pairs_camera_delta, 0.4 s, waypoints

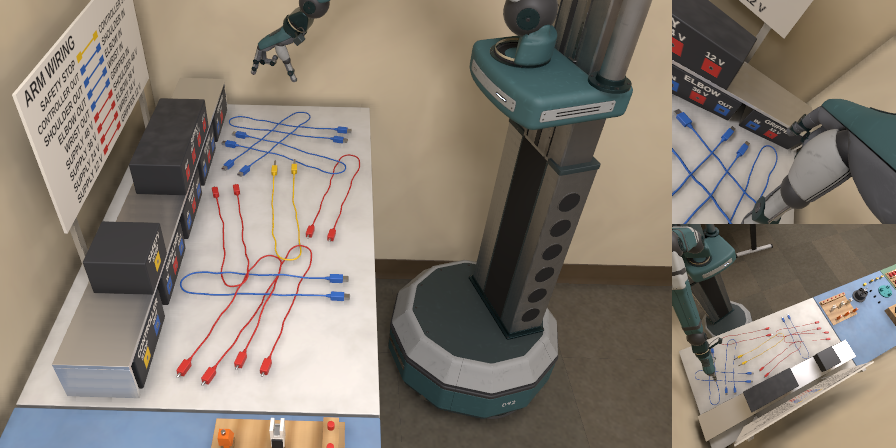R -170 -406 1654, -2 75 66, -95 -23 23, 72, tips 15 -12 123, 16 105 124, 6 44 74. Base. Camera 1814, 1 -75 -66

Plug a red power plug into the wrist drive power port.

position x=+42 y=+39 z=+22 rotation rx=-8.0 ry=+5.0 rz=+14.0 grip=-23 thumb thumb_x=+0 thumb_y=+15 thumb_z=+1 index index_x=+0 index_y=-20 index_z=+2 middle middle_x=+0 middle_y=+0 middle_z=+0
